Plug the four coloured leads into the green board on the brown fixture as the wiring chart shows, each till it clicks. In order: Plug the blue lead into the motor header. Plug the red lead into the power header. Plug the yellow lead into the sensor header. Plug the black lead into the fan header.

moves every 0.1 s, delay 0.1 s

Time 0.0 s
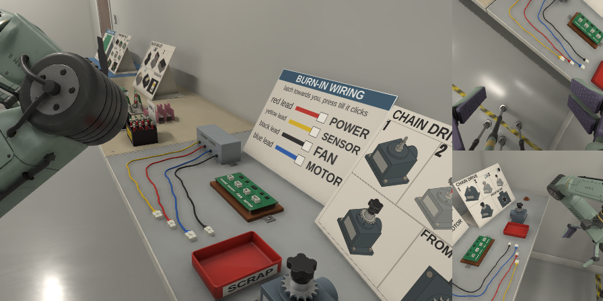C523 R397551403533588532589482458120e454527349

hold
R500500501
R500500503501500501500
R500501507503501503500e502501496
R500501512505501505500e503502492
R500501518508501507500e505504490
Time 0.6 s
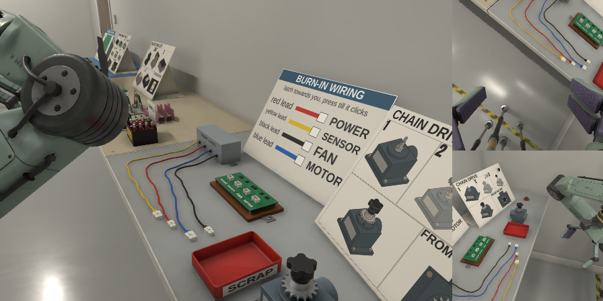C523 R397551405532588534589484458120e455528349

R501499523510501508500e506505488
R503497528513501509500e507505485
R505495532515501510500e508507482
R507491535517501511500e509508480
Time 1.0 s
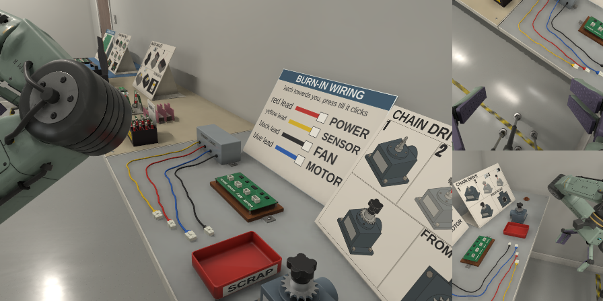C523 R398551414523586545589499455120e457529344

R511487538520501511500e508509477
R516481541523500511500e508510473
R520476540524500510500e509512470
R524469537526499508500e508512469
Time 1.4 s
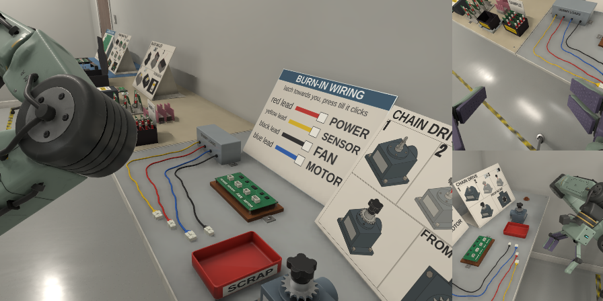C523 R402546429512574566587524457120e460532335

R528465533528498506500e507513466
R532460526529497504500e506514464
R535457520529497502500e504514462
R536454512530496500500e502515461
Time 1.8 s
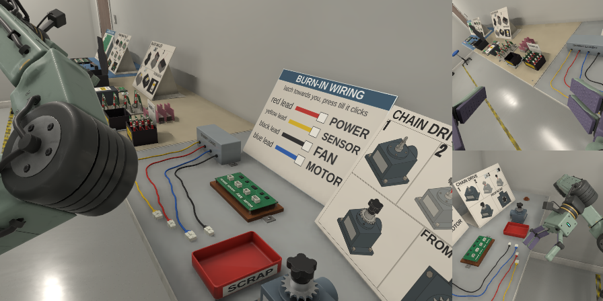C523 R413532443505546589585545472120e462537322

R535454502530495497500e500516460
R533455493529495494500e498515460
R530459485527494492500e495514461
R525467480524493490500e493513462
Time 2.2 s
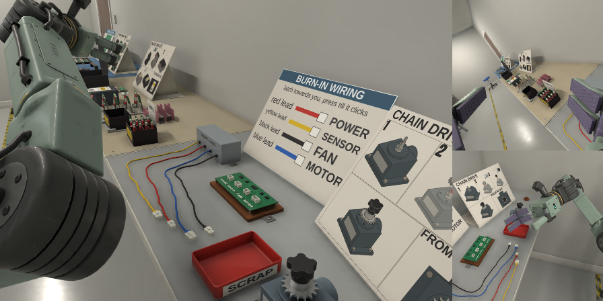C523 R427514445500508600587548497120e462542307

R522485481519493489500e491509465
R517507485512493489500e489504470
R513525487506492489500
R510533485502491490500e487501475
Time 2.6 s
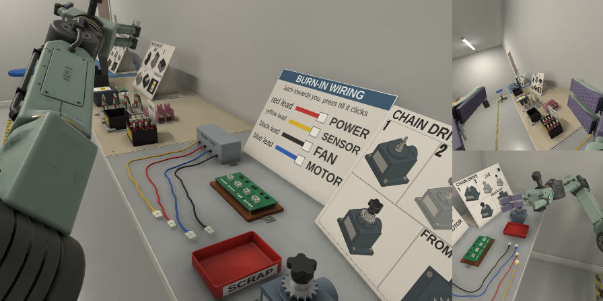C523 R436507438489483598593533516120e457544293

R507537483500490491500e486498477
R503541481497490491500e486497479
R502541480495490493500e486495481
R501541478494490494500e486495483
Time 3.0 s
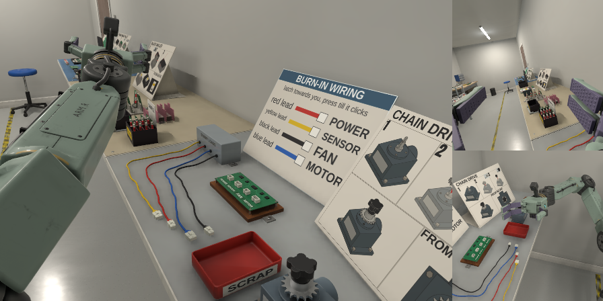C523 R439522431474484595593520529120e452545283

R500539478493491495500e486494485
R499535480493492496500e488495488
R499530482493493497500
R499524485494494498500
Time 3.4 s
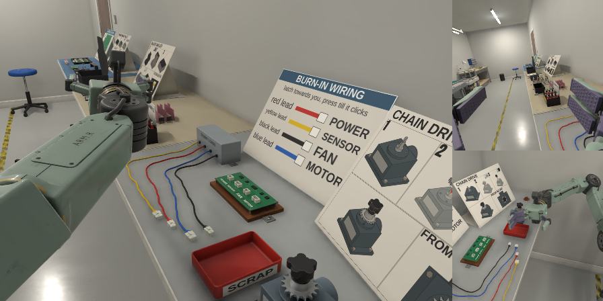C523 R439538422461495592590517539120e447544277

R500516489496496498500
R499510494
R500505497499499499500
hold
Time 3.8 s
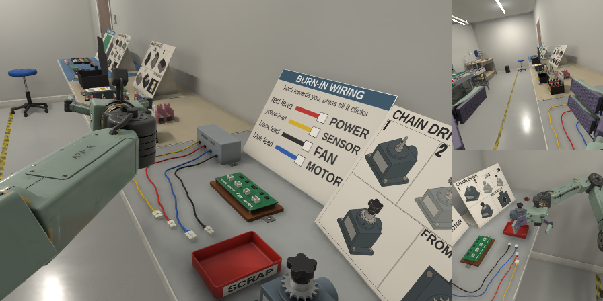C523 R438545417456501590588517544120e445543274

hold
hold
Re503506500
Re509520498
